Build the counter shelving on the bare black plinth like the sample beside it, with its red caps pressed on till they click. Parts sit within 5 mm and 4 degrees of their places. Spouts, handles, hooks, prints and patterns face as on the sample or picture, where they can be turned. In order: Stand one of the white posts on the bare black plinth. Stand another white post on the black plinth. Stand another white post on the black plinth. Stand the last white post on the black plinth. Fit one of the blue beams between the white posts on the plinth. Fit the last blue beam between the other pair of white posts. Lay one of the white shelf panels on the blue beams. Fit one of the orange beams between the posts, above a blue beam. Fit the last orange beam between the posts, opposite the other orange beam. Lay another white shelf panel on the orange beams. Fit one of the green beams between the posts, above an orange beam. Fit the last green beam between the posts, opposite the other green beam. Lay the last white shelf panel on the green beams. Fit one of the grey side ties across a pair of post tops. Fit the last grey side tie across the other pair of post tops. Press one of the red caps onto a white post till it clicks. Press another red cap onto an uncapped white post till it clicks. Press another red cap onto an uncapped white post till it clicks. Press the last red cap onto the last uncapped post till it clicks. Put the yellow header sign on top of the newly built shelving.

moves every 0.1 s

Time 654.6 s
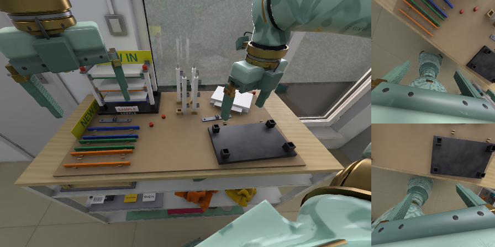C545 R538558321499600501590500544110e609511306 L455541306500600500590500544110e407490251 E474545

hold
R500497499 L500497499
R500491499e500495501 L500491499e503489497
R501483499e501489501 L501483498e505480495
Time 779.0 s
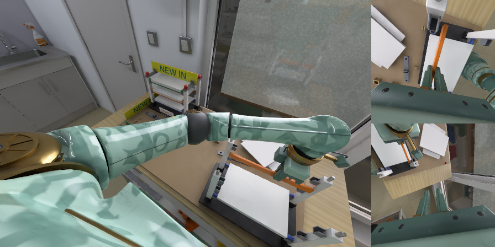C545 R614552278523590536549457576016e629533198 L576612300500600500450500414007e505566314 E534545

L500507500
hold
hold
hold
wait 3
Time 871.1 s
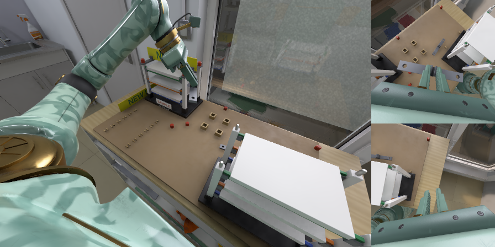C545 R622552253523590536597481485015e625543176 L510556353554584494492498400014e423551337 E534545

L539497458499515497500e534507509
L539499459499515496500e536510507
L539500459499515496500e536510505
L538499458499515496500e538509504
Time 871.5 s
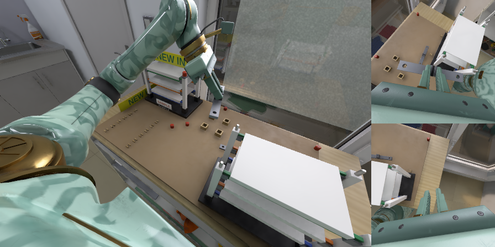C545 R622553253523590536597481485015e625543176 L528556335555581480469498405014e438555340 E534545

L538498459499514495500
L539498459499513495500
L539499460499511496500
L539499460500507497500e542506495
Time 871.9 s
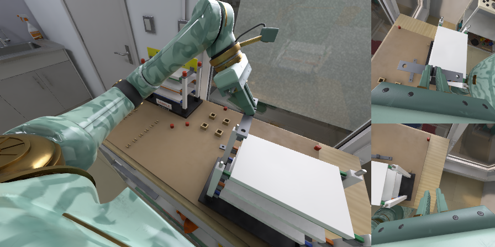C545 R622552253523590536597481485015e625543176 L545556317555577469452499412014e456557340 E534545

L538499460500503498500e543504492
L538499460500501499500e543501490
L539499461e543499488
L539499462e543497486
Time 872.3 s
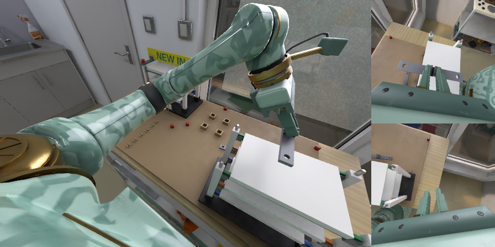C545 R622553253524590536597481485015e625543176 L563556300555577468450499413014e476557336 E534545

L539499462e542496483
L538500462e540496480
L538500462e539496477
L536502464
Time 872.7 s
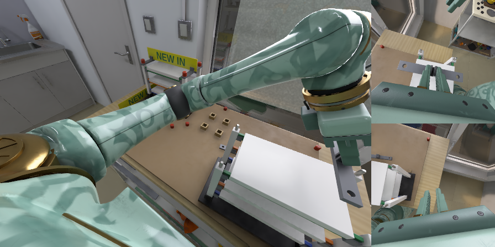C545 R622552253524590536597481485015e625543176 L580556283555577467450499413014e494555327 E534545

L533504468
L525506477
L516507485
L510509490
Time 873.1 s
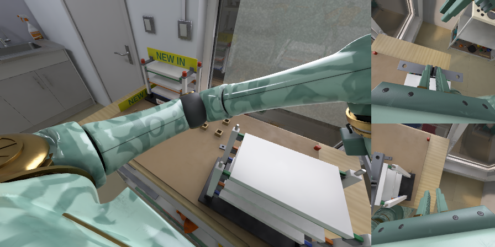C545 R622552253523590536597481485015e625543176 L589559273555577468450499413014e504554319 E534545

L507510493
L506511495
L504510496
L502508498
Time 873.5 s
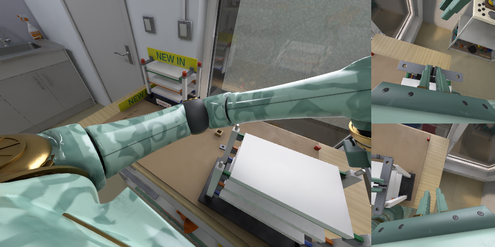C545 R622552253523590536597481485015e625543176 L592564271556577468450499413014e506557316 E534545

L500507500
L499504500
hold
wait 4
L499502500
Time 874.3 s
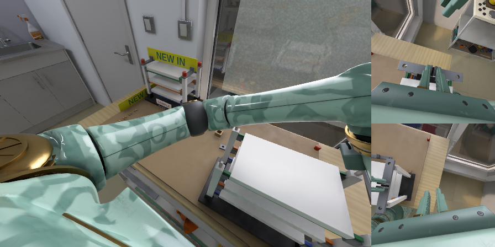C545 R622552253523590536597481485015e625543176 L592565271556577468451499413014e505559316 E534545

L499504500e499508498
L499504500e499508497
L500504500e499505499
L500504500
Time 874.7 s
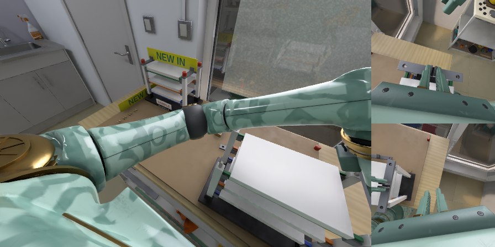C545 R622552253523590536597481485015e625543176 L592567271556577468451499413014e505561315 E534545

L499504500
hold
hold
hold
L500503500
